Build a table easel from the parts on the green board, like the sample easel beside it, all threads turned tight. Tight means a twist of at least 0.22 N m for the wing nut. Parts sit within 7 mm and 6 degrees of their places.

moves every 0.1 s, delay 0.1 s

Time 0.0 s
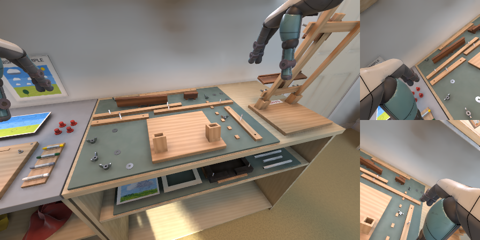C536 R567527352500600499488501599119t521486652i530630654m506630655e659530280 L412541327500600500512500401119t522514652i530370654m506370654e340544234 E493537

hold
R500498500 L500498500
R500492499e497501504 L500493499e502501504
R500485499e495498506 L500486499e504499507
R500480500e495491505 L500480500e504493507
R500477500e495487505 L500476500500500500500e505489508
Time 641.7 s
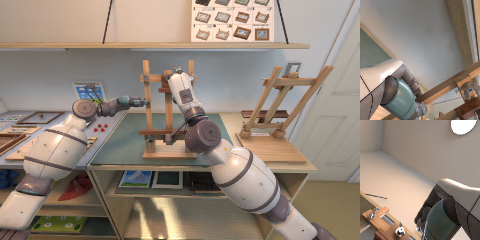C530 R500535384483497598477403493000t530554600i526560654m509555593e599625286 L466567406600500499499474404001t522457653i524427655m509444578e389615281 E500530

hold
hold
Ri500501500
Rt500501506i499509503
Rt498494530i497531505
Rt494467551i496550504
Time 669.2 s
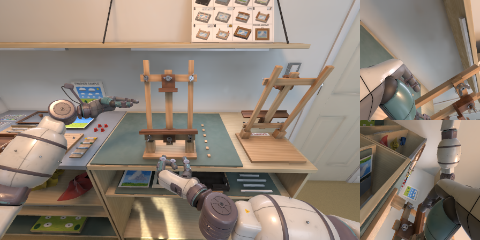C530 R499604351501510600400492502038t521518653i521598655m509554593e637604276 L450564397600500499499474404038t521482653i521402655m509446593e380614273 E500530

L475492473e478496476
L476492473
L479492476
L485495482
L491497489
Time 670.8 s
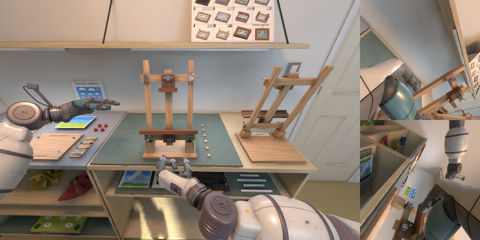C530 R499604351501510600400492502038t521518653i521598655m509554593e636604276 L436559381600500499499474404038t521482653i521402655m509446593e367613258 E500530

done
